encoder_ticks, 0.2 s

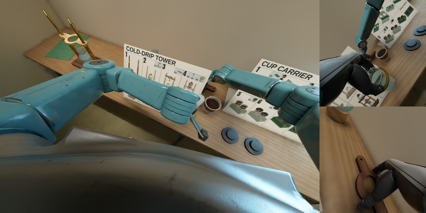R joints 74 26 -100 61 53 -31 42, 624 -168 774, 0 0 -100, 96 28 0, 96, tips 15 -12 123, 21 104 125, 4 107 125. L joints 69 7 -86 127 30 -100 76, 321 -72 947, 0 0 -100, -87 50 0, 52, tips 16 -12 124, 21 -78 125, 4 -79 126. Torso joints 317. Base. Camera 126 12 1351, 43 9 -90, 20 -98 0
2886,2345,914,2748,2652,1695,2530,96,15,-12,123,21,104,125,4,107,125,2830,2126,1068,3489,2384,905,2918,52,16,-12,124,21,-78,125,4,-79,126,317,0,0,2048

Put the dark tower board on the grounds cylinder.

2886,2344,914,2747,2652,1695,2530,86,15,-1,125,21,100,126,4,102,125,2830,2126,1069,3489,2385,905,2917,37,16,-32,121,21,-66,123,5,-71,123,317,0,0,2048
